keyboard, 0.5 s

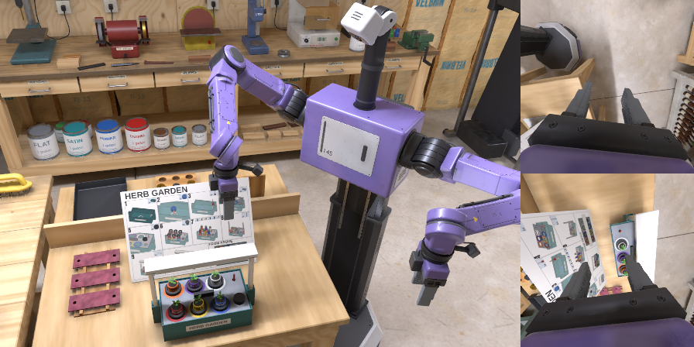R -64 828 973, 0 100 0, 25 0 -97, 62. L 425 838 700, 0 100 0, -10 0 -100, 54. Base. Camera 1152, 2 59 81, 100 -4 0

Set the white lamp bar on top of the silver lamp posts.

-
